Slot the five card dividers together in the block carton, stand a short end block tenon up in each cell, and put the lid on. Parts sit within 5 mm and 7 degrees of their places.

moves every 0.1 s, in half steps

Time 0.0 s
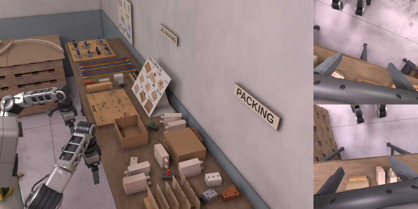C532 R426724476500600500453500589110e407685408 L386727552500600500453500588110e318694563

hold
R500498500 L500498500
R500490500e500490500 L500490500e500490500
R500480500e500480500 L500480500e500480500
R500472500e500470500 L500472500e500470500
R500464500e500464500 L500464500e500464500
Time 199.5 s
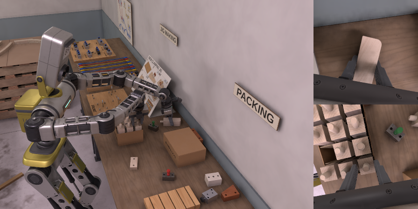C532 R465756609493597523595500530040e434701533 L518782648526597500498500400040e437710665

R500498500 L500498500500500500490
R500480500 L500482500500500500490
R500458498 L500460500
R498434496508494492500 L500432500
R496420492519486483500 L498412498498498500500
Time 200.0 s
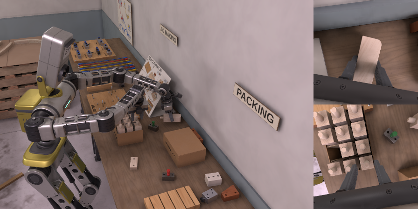C532 R465745608496596527594495533040e434697531 L518772648526597499498500400040e436706667

R493422484530474468500 L487400489496492504500
R491430477540466456500 L469398476491484512500
R489434473543462446500 L440418455485472521500
R487436473539464442500 L417440437478460529500
R485440477535470444500 L406452431478454535500
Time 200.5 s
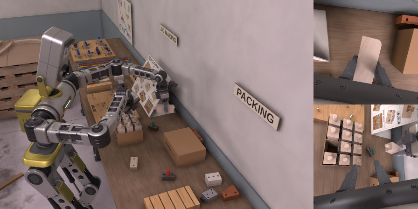C532 R463726602523576561566442547040e433695502 L504750637511599491523489403040e433696672

R487444479529476447500 L402454431480452539500
R491456481520482459500 L402454427482452539500
R493472488514488471500 L404454429486452541500
R496486496 L409456433490456540500e496480502
R500496500502498496500 L421460442492462536500
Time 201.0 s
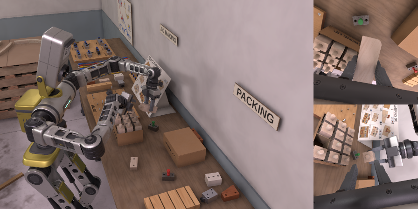C532 R461718598535558574541420544040e428698488 L479738619483596477564493424040e431692674

R500500500500500500500 L440470457494470530500
R500502500 L460482470497480522500
L479490483499490510500
hold
hold
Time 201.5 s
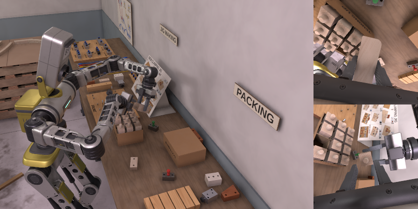C532 R461718598535558574541420544040e428698488 L472734613475593473574501433040e431690675

hold
hold
R505508510
R509516523
R510520529498500502500
R511518527
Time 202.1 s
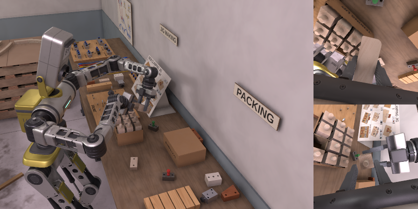C532 R462721602534559574541420544040e430699492 L472734613475593473574501433040e431690675

R511514521
R507512514498500500460
hold
hold
hold
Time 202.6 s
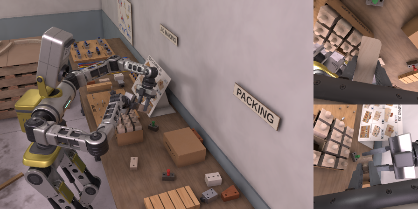C532 R464723605534560573542421545015e431700495 L472734613475593473574501433040e431690675

L500500498500500500518
hold
L500500500
hold
L500498502
L504486504
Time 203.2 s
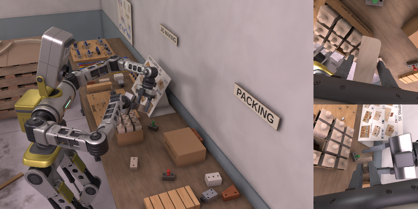C532 R464723605534560573542421545015e431700495 L472734613475593473574501433058e431690674

L510470509
L511454513
L513446515
R492498504497504510500 L513450513
R480496507493508522500 L509464511
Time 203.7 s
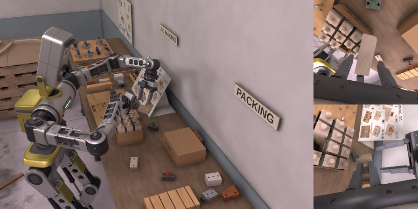C532 R463723606533561572545423545015e431700496 L475723616475593473574501433058e431686673

R467492512484512533500 L504482506
R455490516478518543500
R447486517473524549500 L500500500
R441486519469530552500
R439484519465532552500
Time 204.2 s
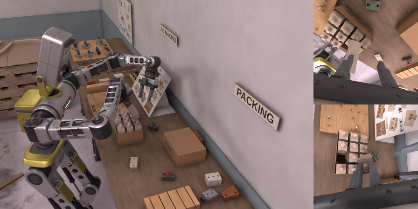C532 R451720610515585551578459546015e434688511 L475720617475593473574501433058e431685672

R439486517463534548500
R447502513464532540500
R457522512470526530500
R476534507483514517500
R492534502494506506500
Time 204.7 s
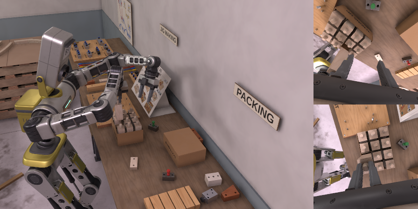C532 R438723613493597524595499530015e432682530 L475720617475593473574501433058e431685672

R500522500
hold
hold
hold
R498518498
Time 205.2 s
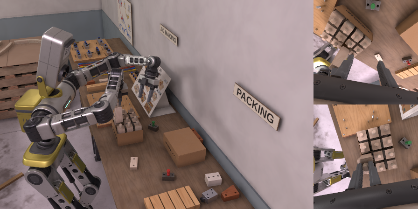C532 R438726613493597523596500529015e433683530 L475720617475593473574501433058e431685672

R496538498498498502500
R496560498
R500574500
R500580500
R502578500
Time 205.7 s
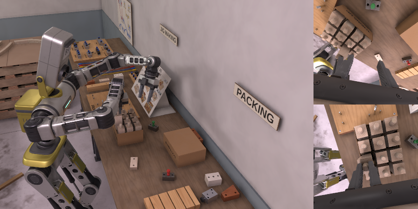C532 R438742613492597522595501530015e434692529 L475720617475593473574501433058e431685672

R502564502
R500546502
R500532500
R500526500500500500525
hold
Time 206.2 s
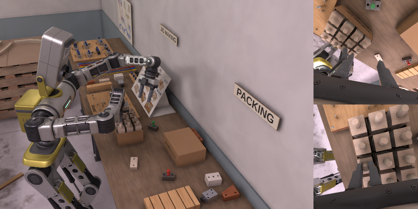C532 R438755613492597522595501530029e435698529 L475720617475593473574501433058e431685672

R500504500
hold
R500498500
R500486500
R500472500
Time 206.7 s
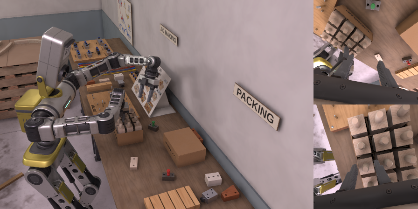C532 R438754613492597522595501530040e435698529 L475720617475593473574501433058e431685672

R500458500
R500452500
R500456500
R500468500
R500484500
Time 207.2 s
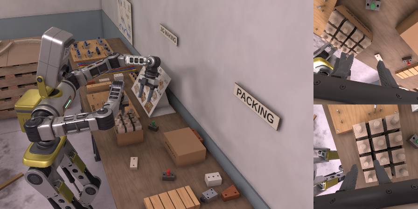C532 R438743613492597522595501530040e434692529 L475720617475593473574501433058e431685672

hold
R500500500
hold
B500500501
B500500510
B500500526
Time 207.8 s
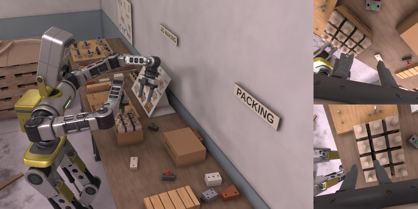C532 R438743614492597522595501531040e435692530 L475720618475593473575501433058e430685673

L500500504 B500500543
R498500502 B500500556
R498500502 B500500563
B500500565
B500500561
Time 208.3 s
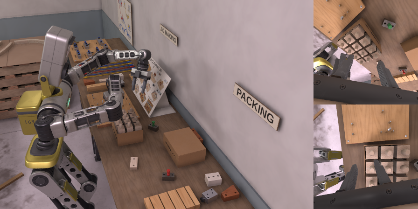C532 R428743631488597520587501550040e442692548 L464720643481593468587501450058e409685687

B500500551
B500500535
B500500517
R502500498
L502500496
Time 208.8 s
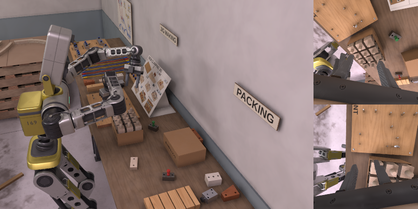C532 R421743639485597519581501559040e445692558 L456720655485593466592501460058e396685692

hold
L500500500
R500500500
hold
hold
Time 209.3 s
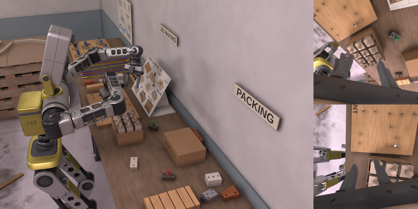C532 R422743638485597519581501559040e445692558 L456720654485593467592501460058e397685692

R517502489500508500540
R535502476500516498540
R558504459502526498540
R577504448504534498516 L502502496500500498526
R591506439504540498500 L517506485498506492500
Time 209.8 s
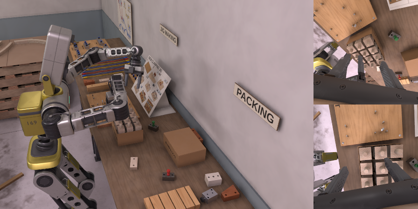C532 R436744629491597523592499540088e449692547 L456721654486593466592499460083e396685692

R598506433504544498500 L534514472499512486500
R602506431506546500500 L557526451499518476500
R602506431508546500500 L576534434498524466500
R602508431508544500500 L588538425498528458500
R600508431508544500500 L594538419500530454500
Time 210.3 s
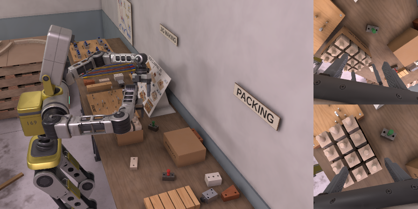C532 R463746610503595531600498498088e453694524 L475729638506594466577474442084e405688686

R602506431510544501500 L595540417504532454500
R602504431512544503500 L597540417508530454500
R602504431512544503500 L597538417510530454500
R600506431512544503500 L597538417512530455500
R600506433514542505500 L597540417514530455500
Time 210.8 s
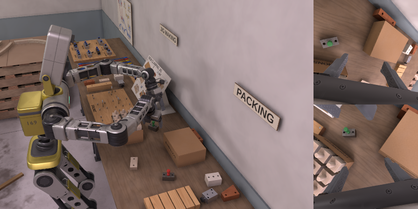C532 R491747591515591538591503458088e451698507 L500739615534589468542456421084e418694670

R600506431516542505500 L596538419516528455500
R602504431516542505500 L590536425518524457500
R602504431518542505500 L582530432518522461500
R600506431518542505500 L563522447514516471500
R600504431518542505500 L542516466509510480500
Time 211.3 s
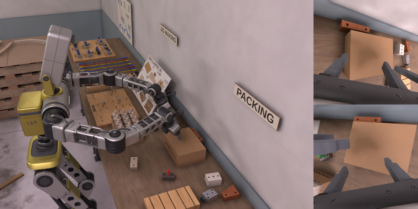C532 R518749572526586544567517428088e449702501 L521747597555578471511459409084e426701648

R591504439518538507500 L521508485507504488500
R581504446518532505500
R562504459514524505500 L502500500
R542500472508516502500
R521500487504508500500
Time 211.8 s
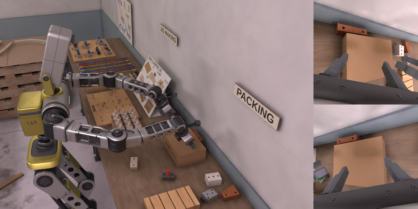C532 R535749561532582548548530417088e451705507 L523748596557577472508461408084e427702644

hold
hold
hold
R500516502 L500516500
R500532502 L500534500
R500550504 L500550500
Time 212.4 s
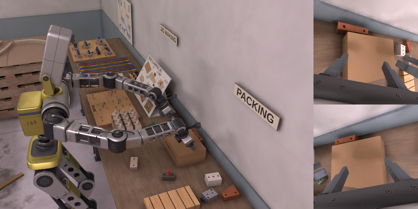C532 R535753561533581548548530417088e451707507 L522752596557577472509461408084e427704644

R500554506 L500554498498500500500
R498550504 L500548498
R498536504 L502538496
R498518506 L502520492
R495506512 L503506488
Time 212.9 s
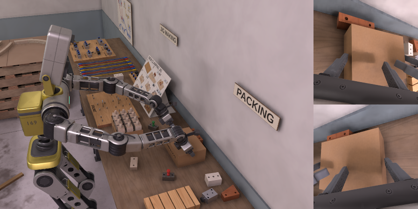C532 R535763563533581548548530417088e450712509 L523763595557577472509460409084e426710641

R495500512 L505498490
R495498510 L505496490
R498482508 L502482492
R498460508500498500500 L500460492
R498434508 L500434492
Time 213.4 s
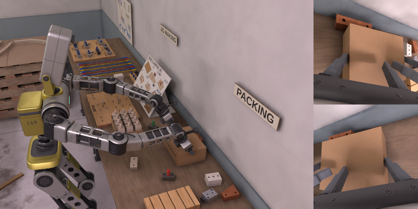C532 R534760564533582547547529417090e450710508 L524759594557577473509461408085e427708639

R498414506 L498414492
R498400506 L498400494
R498394508 L498394494
R494392508e504444506 L496392496
R487398511e496446500 L490400497
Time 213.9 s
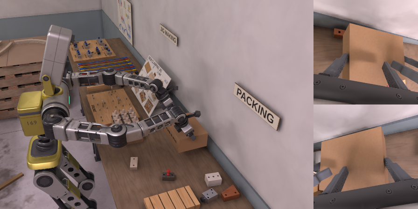C532 R534735564533582547547528417089e451698508 L523734594557577473509461408085e427695641

R465430524 L467430510
R440464537502500502500 L443462523
R423486546 L428486534498504500500e470476603
R415492548 L420494536
R413498547 L416500536
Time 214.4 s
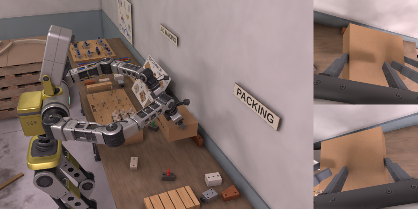C532 R519725572534582546546528416090e448692499 L509724602557577473509461408085e421687662

R413498549502500500500 L418500538
R413500549 L418500538498504500500
R413500549 L418500538
R413498549 L418500538498504500500
R413498549502500502500 L416500538
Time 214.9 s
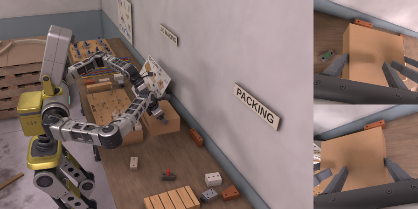C532 R497725583534582546546528416090e446690494 L487724614557577472507461408085e407686682

R413500549 L416500538498504502500
R413500549e503482514 L418500538
R413500547 L418500538498504500500
R413498547504500500500 L418500538
R413500549 L418500538
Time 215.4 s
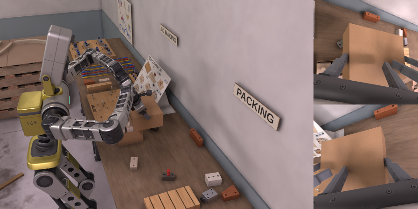C532 R475725594535582546544528415090e447686498 L465724625556577471506461408085e389687697

R413500549 L418500538498504500500
R413500547 L418500538e412512535
R415498548502500500500 L420502536e410514529
R430502540 L434504529e423512520
R448506529 L453508520
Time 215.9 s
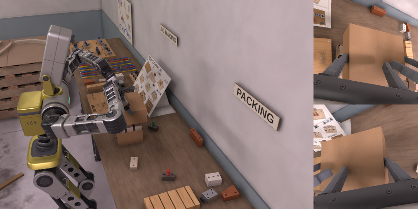C532 R454726605536582545543528414090e449682510 L445725636556577471506461408085e367691706

R471504516 L474506507498504500500
hold
hold
R498498506
R498500506 L498502494
R494512508502498498500 L496516496496502496500
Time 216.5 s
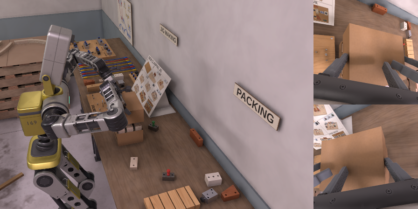C532 R451727607536582545543528414090e450682512 L441726638556577470505461408085e362692707

R489528509500498494500 L494536498496502492500
R485542511498498492500e505506522 L490550499495502490500
R485548509499498490500e507514522 L488556499495502490500
R490544507500498492500e507520518 L490548497496502492500
R494536506e505518510 L494538494
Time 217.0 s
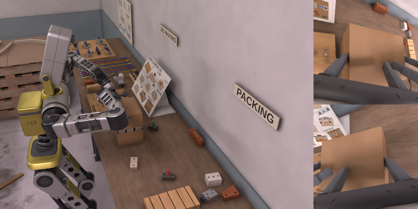C532 R448737608541580543545523414090e451685517 L439738639561573469502459409085e355698708

R502522502 L502522492
R508508500 L509510488
R508504500 L511502489
R504506502504498502500 L507504490498502502500
R504510502504498506500 L506506492500502506500
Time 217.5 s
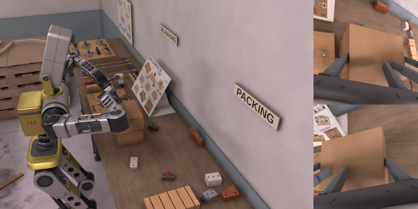C532 R450741607541580543545524414090e451687516 L441741638561573469502459409085e358698708

R506516502505498510500 L507510490502502508500
R504520502505500510500 L504514492502502508500
R500522504506498508500 L502518494500502506500
R498524506 L500522496500502504500
R498524506 L498524494
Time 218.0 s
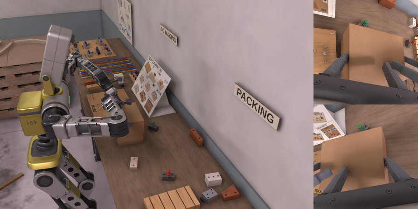C532 R451747607536582545543529414090e452692513 L442746637556578471505462408085e363698707

R498520506 L498520494
R498514506 L498514496
R498506502 L498508500
R500502496 L498502504
R505490486 L495490512
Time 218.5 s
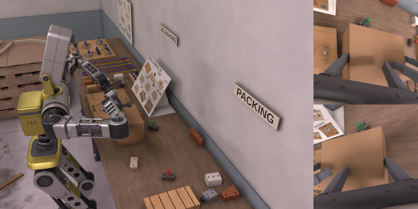C532 R451750607535581546544529415088e452694513 L441749638555578470504461408084e362699707

R507474480 L493474520
R505450478e490466471 L493450522
R507430478e486452471 L493430520
R507430482 L495432518
R503446488 L495446512
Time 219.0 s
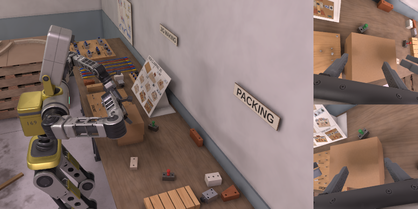C532 R453736601535581547544530415088e449686505 L439735643556577470504461408084e355697708

R502470494 L498470508
L500490502
hold
hold
hold
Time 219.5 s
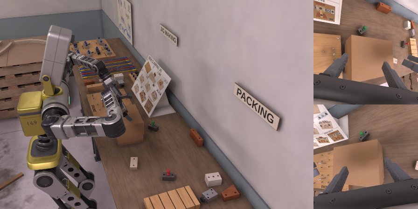C532 R453733600535581546544530415088e448684504 L439731644556577470504461408084e354696708

L500500500
hold
hold
hold
hold
